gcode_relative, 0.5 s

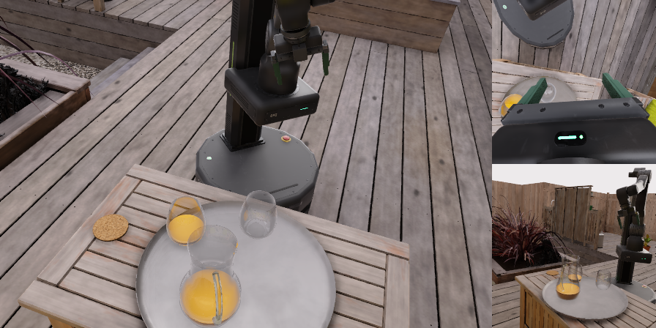R 382 -147 890, -4 36 -93, 43 85 31, 110. Camera 1120 -733 1362, -65 39 -65, 45 89 8

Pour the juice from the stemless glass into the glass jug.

G91 G1 X-14.9 Y-62.8 Z-42.2 A12.1 B5.0 C-15.5 S110.0
